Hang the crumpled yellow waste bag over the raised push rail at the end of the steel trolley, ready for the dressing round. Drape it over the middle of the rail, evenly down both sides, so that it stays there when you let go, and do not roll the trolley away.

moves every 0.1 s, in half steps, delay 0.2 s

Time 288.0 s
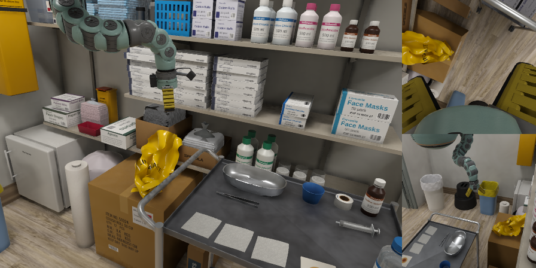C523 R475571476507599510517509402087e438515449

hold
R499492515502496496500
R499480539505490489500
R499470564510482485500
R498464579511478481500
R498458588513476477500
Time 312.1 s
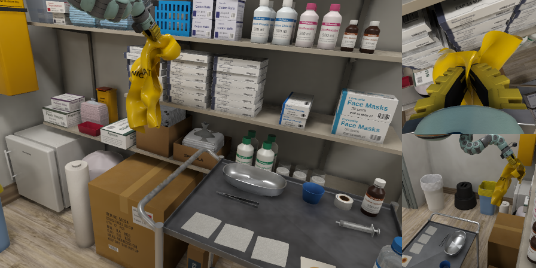C523 R451520552539575554582500442000e437492485

hold
hold
hold
hold
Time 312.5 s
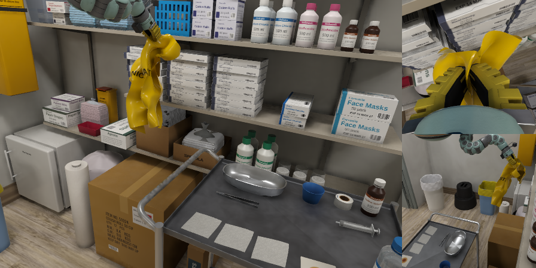C523 R451520552539575554582500442000e437492485

hold
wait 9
R521496483500512500500
R542490467502524501500
R560488453502532501500
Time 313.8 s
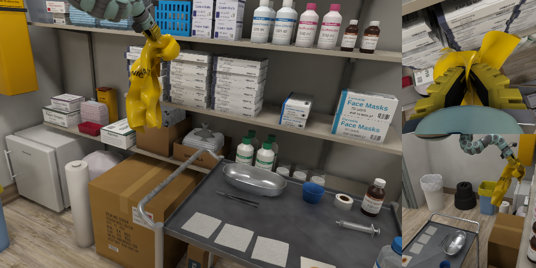C523 R452520551540575553580500440000e437492484

R567486448501536503500
R571486443499538502500
R572486441499540502500
R572486441500540500500
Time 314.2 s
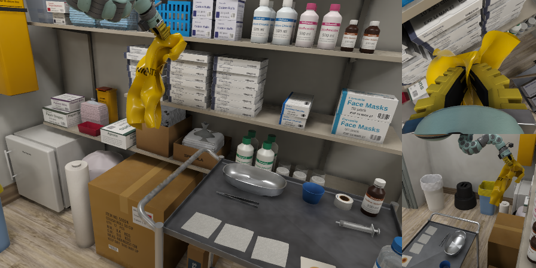C523 R465517540551575542563501422000e440491480

R570486440500540500500
R565488438499540502500
R562488434499540502500
R559488431499538502500
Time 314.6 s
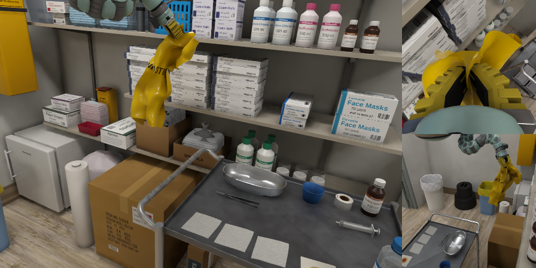C523 R480514528560575526538502407000e443489477

R556492425499538502500e523478471
R551492420500540500500e522472464
R548492417500540500500e517480468
R547492418499538502500e515488474
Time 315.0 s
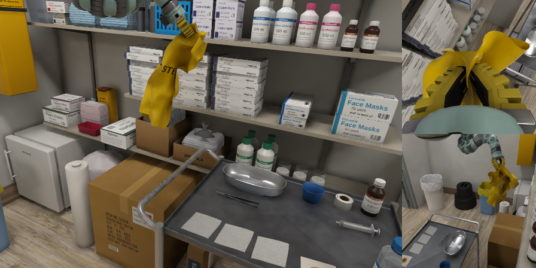C523 R492512512564576508510502401000e447485471

R547492418499538502500
R544494417500540500500
R541496413500540500500
R538496410499538502500
